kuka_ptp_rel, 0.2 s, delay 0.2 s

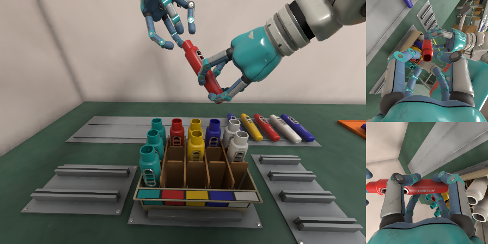R joints 84 57 -89 126 43 -41 -75, 451 -66 209, 46 55 -70, -86 8 -51, 35, tips 0 -25 122, 24 0 122, 0 23 122, -26 0 122. L joints 100 25 -94 46 -25 87 -51, 506 7 301, -45 -53 -72, 21 -84 49, 40, tips 0 27 123, 26 0 123, 0 -27 123, -27 0 123. Torso joints 447. Base. Head 0 34. Camera 166 0 305, 83 0 -56, 0 -100 0

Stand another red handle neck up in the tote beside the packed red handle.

R: PTP_REL {A1 -0.02, A2 0.04, A3 -0.01, A4 0.00, A5 0.00, A6 0.05, A7 -0.02}
R: GRIP(20.5)
L: PTP_REL {A1 -0.37, A2 0.15, A3 -0.09, A4 2.43, A5 -0.38, A6 -2.82, A7 0.85}
L: GRIP(31.0)
L: SET_thumb({thumb_x 0.0, thumb_y -2.0, thumb_z 0.0})
L: SET_index({index_x -2.0, index_y 0.0, index_z 0.0})
L: SET_middle({middle_x 0.0, middle_y 1.0, middle_z 0.0})
L: SET_ring({ring_x 2.0, ring_y 0.0, ring_z 0.0})
